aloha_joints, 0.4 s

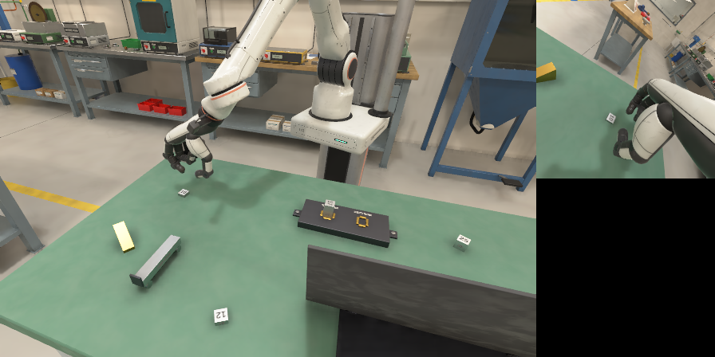R joints 3 31 102 -64 59 95, 647 -150 63, -1 1 -100, 17 -98 -1, 23, tips 24 36 155, 24 98 157, 9 62 105, -14 57 93, -30 55 84. Torso joints 582. Base. Camera 1060 418 494, -68 -49 -55, -59 81 1
[0.048, 0.540, 1.774, -1.124, 1.024, 1.654, 0.17, 0.024, 0.036, 0.155, 0.024, 0.098, 0.157, 0.009, 0.062, 0.105, -0.014, 0.057, 0.093, -0.030, 0.055, 0.084, 0.582, 0.000, 0.000, 0.000]

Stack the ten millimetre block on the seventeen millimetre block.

[0.083, 0.602, 1.747, -1.160, 0.978, 1.700, 0.16, 0.024, 0.036, 0.154, 0.023, 0.098, 0.157, 0.009, 0.062, 0.105, -0.014, 0.057, 0.093, -0.030, 0.055, 0.084, 0.582, 0.000, 0.000, -0.001]
